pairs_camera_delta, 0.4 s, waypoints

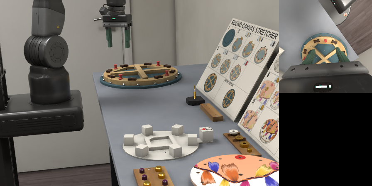R -83 -195 1869, 5 96 28, -89 -9 45, 70. Base. Camera 488, -5 -96 -27

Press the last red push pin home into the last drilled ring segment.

done
